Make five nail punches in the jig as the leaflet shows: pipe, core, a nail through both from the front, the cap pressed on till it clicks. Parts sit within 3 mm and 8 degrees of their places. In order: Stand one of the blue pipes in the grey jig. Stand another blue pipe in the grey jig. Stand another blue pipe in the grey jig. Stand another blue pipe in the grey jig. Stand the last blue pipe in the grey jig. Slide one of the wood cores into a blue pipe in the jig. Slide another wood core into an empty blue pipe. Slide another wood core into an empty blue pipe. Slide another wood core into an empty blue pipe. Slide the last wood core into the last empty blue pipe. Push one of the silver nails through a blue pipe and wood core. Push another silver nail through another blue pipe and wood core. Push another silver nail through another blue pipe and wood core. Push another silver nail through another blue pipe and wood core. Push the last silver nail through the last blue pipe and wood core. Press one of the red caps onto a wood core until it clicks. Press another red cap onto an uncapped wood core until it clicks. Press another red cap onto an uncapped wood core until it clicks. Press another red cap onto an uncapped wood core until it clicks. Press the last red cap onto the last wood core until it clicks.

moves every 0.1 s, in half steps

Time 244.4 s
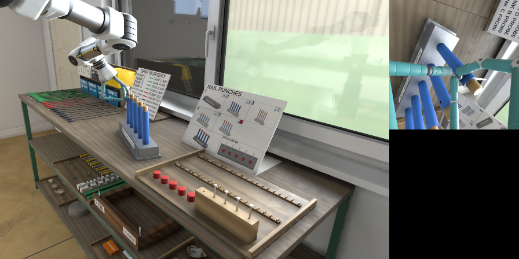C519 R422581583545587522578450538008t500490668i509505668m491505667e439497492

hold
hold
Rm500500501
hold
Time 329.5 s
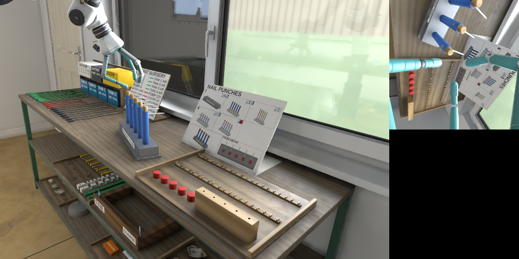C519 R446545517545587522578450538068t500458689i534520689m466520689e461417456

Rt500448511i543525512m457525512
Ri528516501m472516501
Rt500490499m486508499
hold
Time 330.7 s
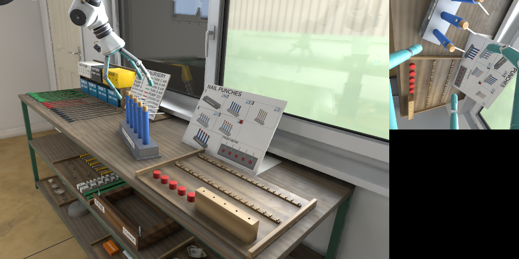C519 R447545515545587522578450538135t500427700i564537700m436537700e461416454

Rt500511500i491494500m510494500
Rt500512500i491494500m510494500 B502501498
Rt500512500i490494500m510494500 B509505488
Rt500512500i490495500m510494500 B521512472
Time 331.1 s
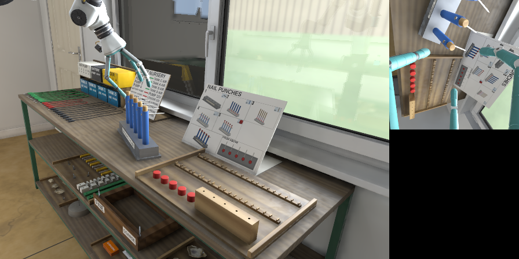C519 R449545514545587521579450536104t500443700i552529700m449529700e461416453

Rt500512500i490495500m510494500 B533518456
Rt500512500i490494500m510494500 B542523444
Rt500512500i490494500m510494500 B549526435
Rt500512500i490494500m510494500 B553527430
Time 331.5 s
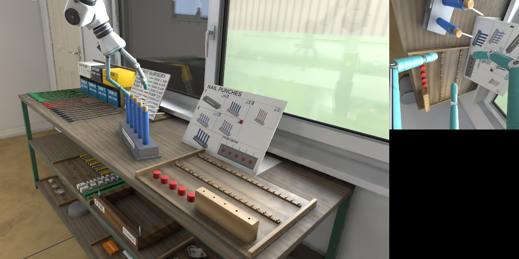C519 R451545504548587513584450522074t500459700i539523700m462522700e453415443

Rt500512500i490494500m511494500 B554526430
Rt500512500i489494500m511494500 B551525434
Rt500505500i489494500m510495500 B544522442
Rt500504500i495497500m505497500 B535517453
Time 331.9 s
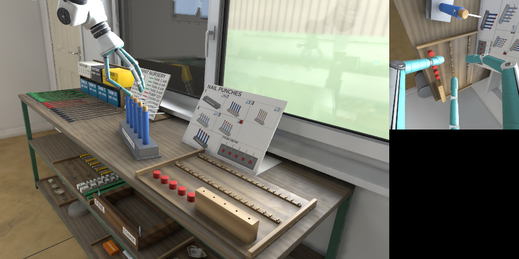C519 R452545495550587504586450506046t500471700i526515700m475515700e443416433

Rt500501500m501500500 B524512468
Rt500507498i494496498m506496498 B511506485
Rt500501500i498499500m501499500
hold
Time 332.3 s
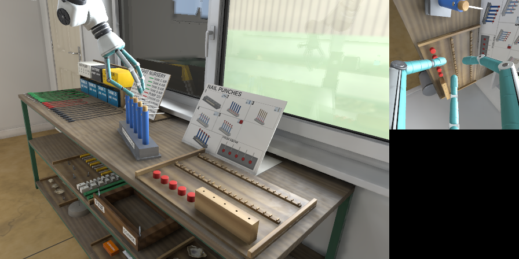C519 R453545493550587502587450502038t500475699i523513699m478512699e440416431

R499498496
hold
hold
hold
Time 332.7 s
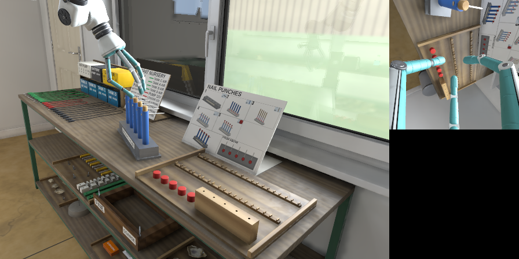C519 R453545493550587502587450503041t500473700i523514700m477513700e440416431

hold
hold
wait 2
R501496498500502500500
R511494495501506502500
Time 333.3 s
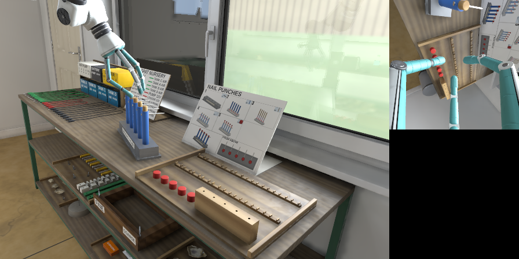C519 R453545492550587502587450503041t500473700i523514700m477513700e440416431

R524488489502514501500e506506479
R540484481506524505500e509510462
R554480473507534508500e511514448
R567480465508542512500e514518435
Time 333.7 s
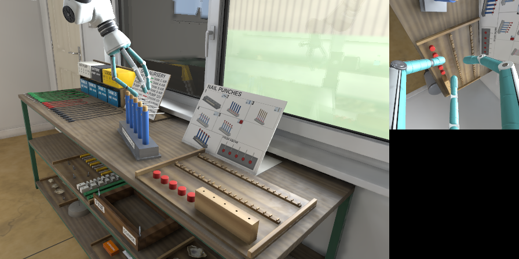C519 R458543490548588498587452492041t500473700i523514700m477513700e441416426

R570480456509548516500e515524426
R566484448511552522500e515532420
R558490445515556527500e516538416
R546498446516556533500e516546416
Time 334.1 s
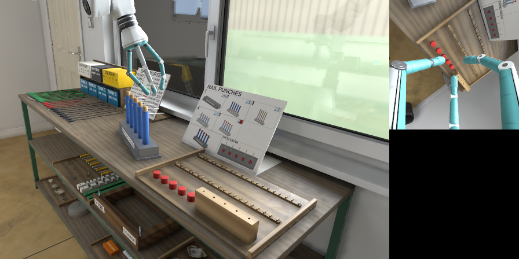C519 R469541482536593492586464464041t500473700i523514700m477513700e443420412

R535504450517554535500e515552420
R522510456517548536500e513556427
R512512465517542535500e512556438
R504512474516536533500e511552448
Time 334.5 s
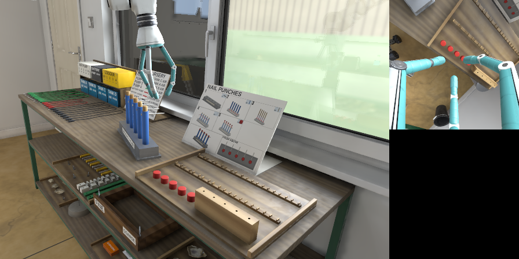C519 R473543475514599494577485438041t500473700i523514700m477513700e444428399

R499510482513528528500e509544462
R496508489510520520500e508532477
R494504495505512511500e507524489
hold
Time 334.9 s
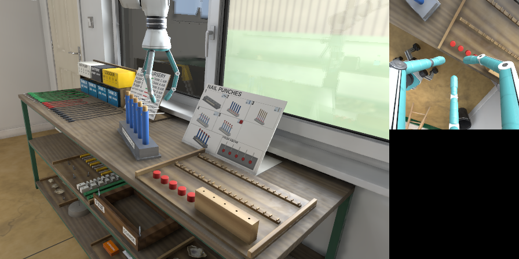C519 R472545473501600500569499428041t500473700i523514700m477513700e445433393

R496498499501502502500
hold
hold
hold
